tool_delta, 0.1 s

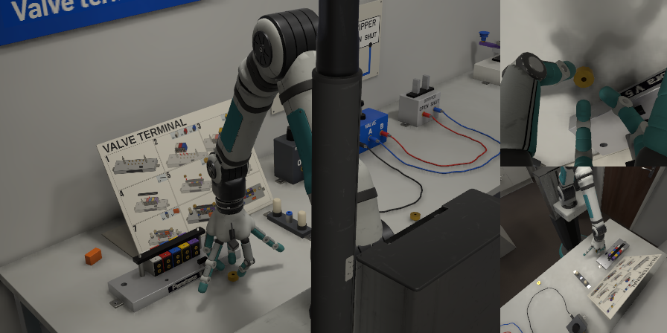R -69 895 1290, 0 100 0, -66 0 75, 38, tips 0 -27 147, 113 -36 129, 16 22 147, -16 22 146, -112 -36 130. Base. Camera 935, -2 45 89, 100 3 0

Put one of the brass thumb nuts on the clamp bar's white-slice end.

R500501517500500500495t500504500i499500501m497497500r502498500l499500499 B500500500
